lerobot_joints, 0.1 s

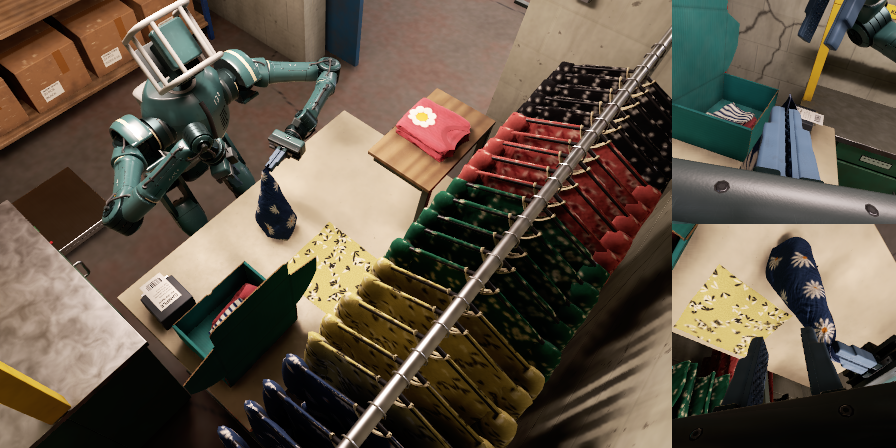R joints 103 39 -60 105 110 -103 -162, 398 -111 371, 14 31 -94, -84 54 6, 30. L joints 73 58 -71 127 130 -17 -44, 402 14 311, 20 -98 -6, -98 -20 0, 2. Torso joints 354. Base. Camera 1166 -603 1501, -34 42 -84, 75 66 3
{"right_j1.pos": 103.2, "right_j2.pos": 39.1, "right_j3.pos": -59.7, "right_j4.pos": 105.5, "right_j5.pos": 109.9, "right_j6.pos": -103.4, "right_j7.pos": -161.6, "right_grip.pos": 28, "left_j1.pos": 72.7, "left_j2.pos": 58.2, "left_j3.pos": -71.4, "left_j4.pos": 126.6, "left_j5.pos": 129.9, "left_j6.pos": -16.6, "left_j7.pos": -44.2, "left_grip.pos": 2, "t1.pos": 353.9, "forward.pos": 0.0, "left.pos": 0.0, "turn_left.pos": 0.0}

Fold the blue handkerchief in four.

{"right_j1.pos": 103.2, "right_j2.pos": 39.1, "right_j3.pos": -59.7, "right_j4.pos": 105.5, "right_j5.pos": 109.8, "right_j6.pos": -103.4, "right_j7.pos": -161.6, "right_grip.pos": 28, "left_j1.pos": 72.9, "left_j2.pos": 58.0, "left_j3.pos": -71.7, "left_j4.pos": 126.6, "left_j5.pos": 129.7, "left_j6.pos": -16.3, "left_j7.pos": -44.0, "left_grip.pos": 0, "t1.pos": 353.9, "forward.pos": 0.0, "left.pos": 0.0, "turn_left.pos": 0.0}
